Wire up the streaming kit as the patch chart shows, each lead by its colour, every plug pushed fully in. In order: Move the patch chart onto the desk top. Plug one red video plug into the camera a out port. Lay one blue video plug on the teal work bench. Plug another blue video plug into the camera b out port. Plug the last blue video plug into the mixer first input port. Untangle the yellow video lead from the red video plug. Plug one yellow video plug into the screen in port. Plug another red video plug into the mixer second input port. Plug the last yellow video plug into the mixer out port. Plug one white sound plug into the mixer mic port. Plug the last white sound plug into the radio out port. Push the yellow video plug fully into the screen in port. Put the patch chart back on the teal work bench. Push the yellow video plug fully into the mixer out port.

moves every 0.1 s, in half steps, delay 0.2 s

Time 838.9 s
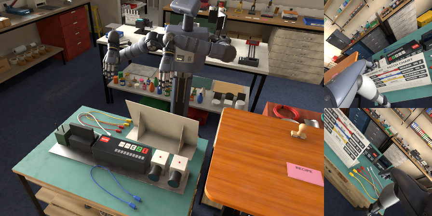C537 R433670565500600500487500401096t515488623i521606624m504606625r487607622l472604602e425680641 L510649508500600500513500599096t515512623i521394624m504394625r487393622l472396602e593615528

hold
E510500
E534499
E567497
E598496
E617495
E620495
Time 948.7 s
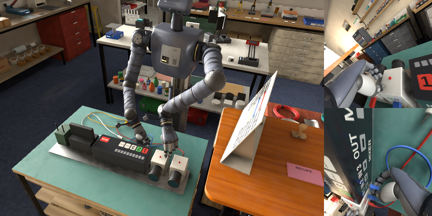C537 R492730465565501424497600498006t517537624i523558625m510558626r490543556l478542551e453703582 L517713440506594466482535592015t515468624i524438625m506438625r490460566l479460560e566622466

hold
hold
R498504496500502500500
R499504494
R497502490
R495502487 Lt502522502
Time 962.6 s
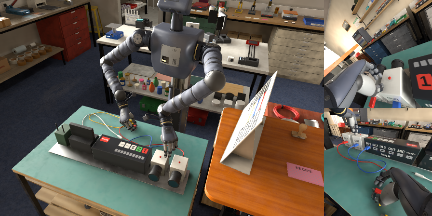C537 R468738515554584490483499402023t516527625i524566626m507566625r490540561l478539556e412676613 L516713440506594466482535592015t515468624i524438625m506438625r490460566l479460560e566622466

Rr500500502
Rr500501501
Rr500501501
R498502496502502499500r500501501
R490502498502506499500
R483502502502510499500
R481504503502512499500
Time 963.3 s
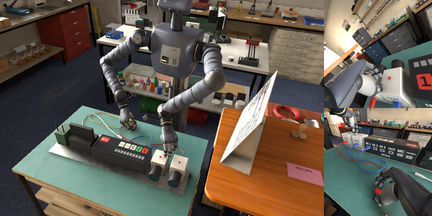C537 R468738515554583490482500402023t515527625i524566626m507566625r490540565l478539559e412676613 L516713440506594466482535592015t515468624i524438625m506438625r490460566l479460560e566622466

R482502501502512499500
R488502499
Rt500500499
R500502496500500500500 Lt500518502
R500502496
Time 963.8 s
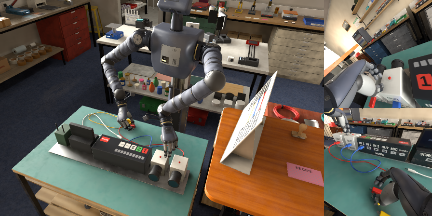C537 R464738516554583486473501404023t515527625i524566626m507566625r490540566l478539559e413676617 L516713440506594466482535592015t515468624i524438625m506438625r490460566l479460560e566622466

hold
hold
R494502501500500496500
R488504507501500493500
R486504508500500491500
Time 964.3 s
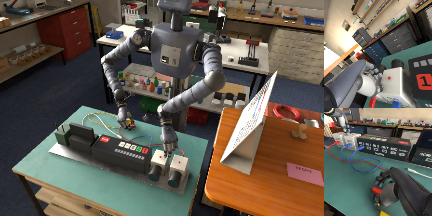C537 R464738516554583486473501404023t515527624i524566626m507566625r490540566l478539559e413676617 L516713440506594466482535592015t515468623i524438625m506438625r490460566l479460560e566622467

R488504507
R492502502498500496500m499500500 Lt501517503
hold
hold
hold
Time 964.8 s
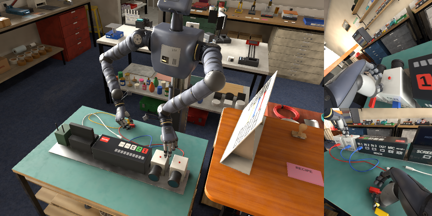C537 R462738519559580485473501404023t515527624i524566626m507566625r490540566l478539559e410672618 L516713440506594466482535592015t515468623i524438625m506438625r490460566l479460560e566622467

Ri500498500m500499500
Rt500504501i500494500m500495500
hold
Rt500504500i499494500m500495500
Rt500506500i499494500m500495500
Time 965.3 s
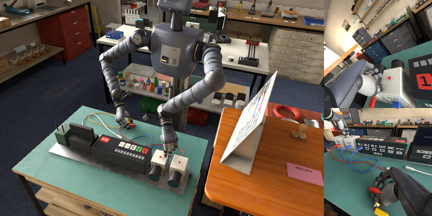C537 R462738519559580485473501404020t515528624i524562626m506563625r490540566l478539559e410672618 L516713440506594466482535592015t515468624i524438625m506438625r490460566l479460560e566622467

Rt499501500i500494500m500495500
Ri500494500m500495500
Ri500498499m500495499
Rt500504499i499497499m500499499
Rt501516495i499494497m500496497r500500499l501500499
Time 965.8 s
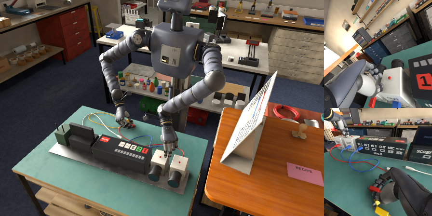C537 R462738519559580485473501404010t515531625i524555626m506557626r490540566l478539559e410672618 L516713440506594466482535592015t515468624i524438625m506438625r490460566l479460560e566622467

Rt502525491i498490496m499493496r500500497l501500497
Rt502522492
Rt502520493m499492496r500500497
Ri497490496r500500497l501501497
hold
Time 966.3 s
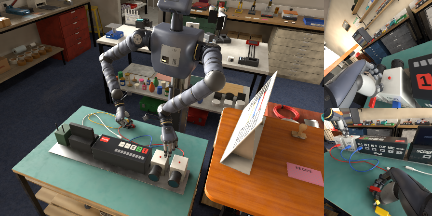C537 R462738519559580485473501404007t515534624i524554626m506556625r490540563l479539557e410672618 L516713440506594466482535592015t515468624i524438625m506438625r490460566l479460560e566622467

Rr500500497
Rr500500497l500500498 Lt501517504
hold
Lt501516503
Rr500501498l500501498
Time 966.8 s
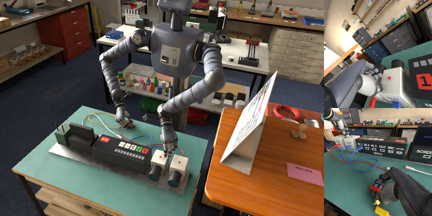C537 R462738519559580485473501404007t515533624i523555626m505556625r490540559l479540553e410672618 L516713440506594466482535592014t515467624i524438625m506438625r490460566l479460560e566622467

Lt501518502
hold
Rr499501499l500501499
R500488496 Lt501518502
R500466496
R501450493504502495500i498489496r500502499
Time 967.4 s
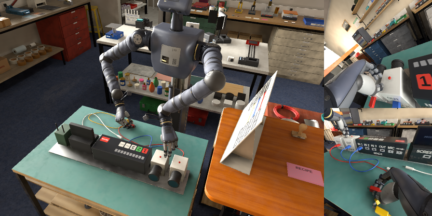C537 R462738519559580485473501404007t515533624i523555626m505556625r490541557l479541551e410672618 L516712440506594466482535592014t515467625i524438625m506438625r490460566l479460560e566622467

R504444486507508492500 Lt501518502
R507456480511516483500
R513476473517522473500e503512480 Lt501519502
R515490465521526468500
R515496465522530465500
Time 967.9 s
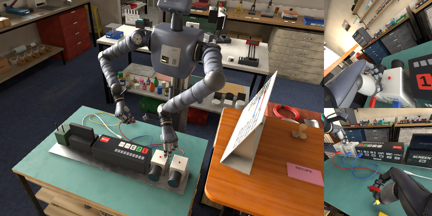C537 R463726517563576484467508406007t515533624i523555626m505556625r490543556l478541551e408669618 L516713440506594466482535592015t515467624i524438625m506438625r490460566l479460560e566622467

R516494466522530465500
R517496468522530465500t503521492m500491496
R516496466522530465500t503520494m500492497
R518498465523530467500
R519496467523530467500
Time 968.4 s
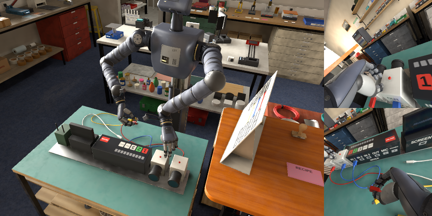C537 R468722508580556478451539422007t515534624i523555626m506556625r490543556l478541551e412677613 L516713440506594466482535592015t515468624i524438625m506438625r490460566l479460560e566622467

R519496467522530465500
R519496467522528465500
R519496467521528466500
R520496469521530466500
R520496469523530467500
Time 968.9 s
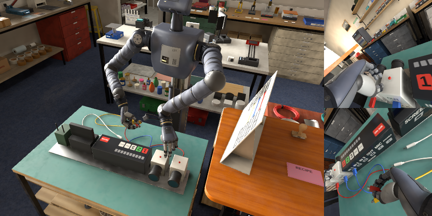C537 R473720499587534463451570448007t515534625i523555626m506556625r490543556l478541551e420686607 L516713440506594466482535592015t515468624i524438625m506438625r490460566l479460560e566622467

R520496469523530467500t502521492i498488495m500490495e529524478
R521494468522530465500
R521496468522530465500
R521496468522530465500
R521494468521530466500
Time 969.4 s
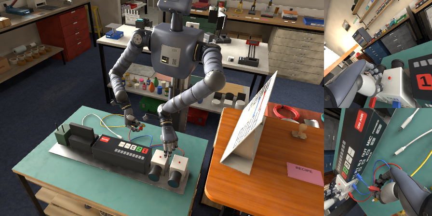C537 R478718492582517446465590475007t515534625i524555626m507556625r490543556l478541551e429694601 L516713440506594466482535592015t515468624i524438625m506438625r490460566l479460560e566622467

R520496469521528468500
R515504469520524473500
R509514470512518480500 Lt501518503
R502522470507510487500
R498530471505506493500
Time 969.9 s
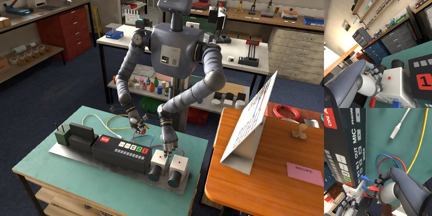C537 R484716482567505426494600502007t515534625i524554626m507556625r490543556l478541551e440700595 L516713440506594466482535592015t515468624i524438625m506438625r490460566l479460560e566622467

R495538469504504495500
R492544468
R490544469
R492542472
R493528479
